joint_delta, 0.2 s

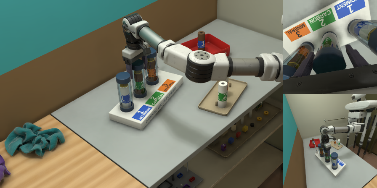R joints -58 98 87 69 84 95 165, 820 247 1012, 1 -1 -100, -6 100 -1, 78. Torso joints 667. Base. Camera -278 1194 1949, 61 -53 -59, -70 -71 -8

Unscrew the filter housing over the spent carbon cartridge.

R502502502500502501499460 B500500500
